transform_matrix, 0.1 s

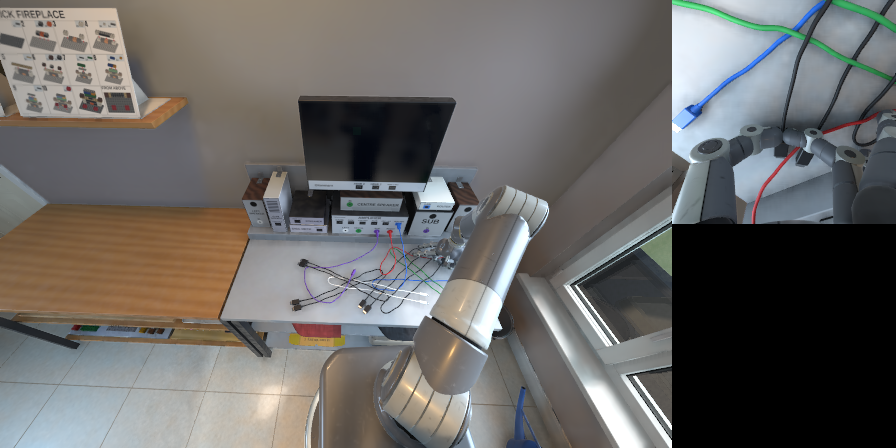R 580 -369 10, 6 -2 -100, 63 78 2, 0, tips 0 -14 158, 30 120 161, 0 8 160, -30 116 164. Base. Camera 20 152 921, 68 -3 -74, -4 -100 0
matrix: -0.776 0.628 0.065 0.580 0.628 0.778 -0.022 -0.369 -0.064 0.023 -0.998 0.010; gripper: 0.000; thumb: 0.000 -0.014 0.158; index: 0.030 0.120 0.161; middle: 0.000 0.008 0.160; ring: -0.030 0.116 0.164
base: 0.000 0.000 0.000

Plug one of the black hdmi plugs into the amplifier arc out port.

matrix: -0.779 0.623 0.064 0.571 0.623 0.782 -0.030 -0.360 -0.069 0.016 -0.997 0.031; thumb: 0.000 -0.011 0.157; index: 0.030 0.116 0.164; middle: 0.000 0.003 0.157; ring: -0.030 0.116 0.163
